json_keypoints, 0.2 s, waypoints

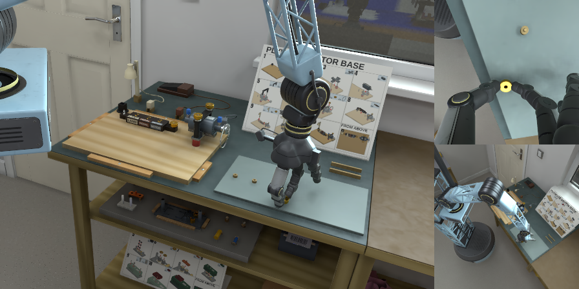R 699 -48 23, 0 0 -100, 84 54 0, 19, tips 0 -24 175, 30 118 162, 0 19 177, -30 119 162. Base. Camera 206 -774 615, 33 81 -48, 94 -33 8
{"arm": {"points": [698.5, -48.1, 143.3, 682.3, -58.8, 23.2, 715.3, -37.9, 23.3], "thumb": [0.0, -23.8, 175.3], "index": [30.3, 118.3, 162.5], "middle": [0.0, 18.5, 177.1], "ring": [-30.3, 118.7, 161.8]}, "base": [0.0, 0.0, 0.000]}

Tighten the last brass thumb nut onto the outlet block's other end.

{"arm": {"points": [698.3, -48.3, 153.1, 688.8, -54.7, 33.0, 709.0, -41.9, 33.1], "thumb": [0.0, -5.0, 168.4], "index": [30.3, 110.2, 168.6], "middle": [0.0, -7.4, 165.3], "ring": [-30.3, 110.6, 167.9]}}
